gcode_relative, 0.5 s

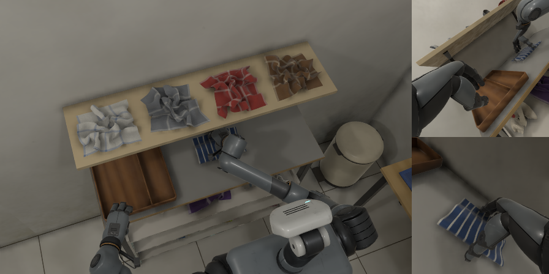R 607 -45 41, -1 0 -100, 100 -1 -1, 96, tips 17 -12 122, 29 105 124, 6 106 124, -18 106 121. L 411 362 143, 46 -22 -86, -79 35 -50, 26, tips 17 -25 123, 25 -67 124, 6 -68 124, -14 -68 121. Base. Camera -73 291 1501, 44 -19 -88, -34 -94 3

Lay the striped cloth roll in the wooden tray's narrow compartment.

T1 G91 G1 X0.6 Y0.0 Z-0.9
T2 G91 G1 X0.0 Y0.4 Z0.1 A0.0 B0.0 C0.0 S25.9
